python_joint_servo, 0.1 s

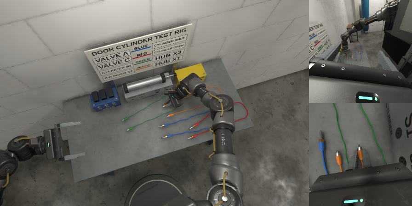R joints 67 40 -97 52 -51 29 -159, 585 -354 876, 5 52 -86, 99 -10 0, 13. L joints 64 42 -50 101 -50 46 -136, 488 94 1282, -27 -96 -10, -91 28 -30, 110. Torso joints 879. Base. Camera 231 -115 2052, 32 -14 -94, -44 -90 -1
right.servo_j([1.168, 0.700, -1.690, 0.899, -0.897, 0.503, -2.774])
right.gripper.move(0.013)
left.servo_j([1.112, 0.739, -0.878, 1.759, -0.865, 0.797, -2.377])
left.gripper.move(0.110)
torso.move(0.879)
base.move(0.000, 0.000, 0.000)

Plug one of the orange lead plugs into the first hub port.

right.servo_j([1.181, 0.783, -1.634, 1.030, -0.913, 0.436, -2.698])
right.gripper.move(0.000)
left.servo_j([1.111, 0.739, -0.876, 1.763, -0.864, 0.795, -2.375])
